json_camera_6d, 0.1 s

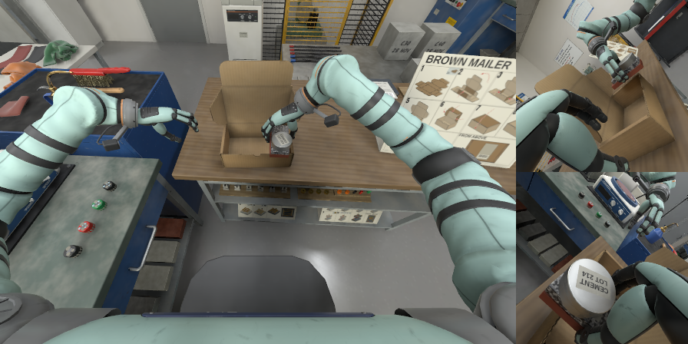R 63 -97 505, 0 54 84, -100 -3 2, 49, tips 13 10 105, 17 71 105, 3 71 105. L -202 -107 483, 40 37 84, -85 48 19, 48, tips 13 -9 105, 17 -70 106, 3 -69 105. Base. Head 0 50. Camera 1354, 0 -53 -85
{"right": {"position": [0.063, -0.097, 0.505], "rotation": [-0.034, 0.838, -0.544, -0.999, -0.029, 0.018], "gripper": 0.049, "thumb": [0.013, 0.010, 0.105], "index": [0.017, 0.071, 0.105], "middle": [0.003, 0.071, 0.105]}, "left": {"position": [-0.202, -0.107, 0.483], "rotation": [0.333, 0.794, -0.508, -0.855, 0.482, 0.192], "gripper": 0.048, "thumb": [0.013, -0.009, 0.105], "index": [0.017, -0.070, 0.106], "middle": [0.003, -0.069, 0.105]}, "base": [0.000, 0.000, 0.000], "head": [0.000, 0.879]}

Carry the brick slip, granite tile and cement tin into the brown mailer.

{"right": {"position": [0.028, -0.108, 0.516], "rotation": [-0.037, 0.843, -0.537, -0.999, -0.034, 0.016], "gripper": 0.034, "thumb": [0.015, 0.044, 0.095], "index": [0.016, 0.048, 0.101], "middle": [0.004, 0.059, 0.103]}, "left": {"position": [-0.201, -0.107, 0.483], "rotation": [0.335, 0.795, -0.506, -0.854, 0.483, 0.192], "gripper": 0.032, "thumb": [0.014, -0.022, 0.103], "index": [0.017, -0.063, 0.105], "middle": [0.003, -0.064, 0.104]}, "base": [0.000, 0.000, 0.000], "head": [-0.001, 0.879]}
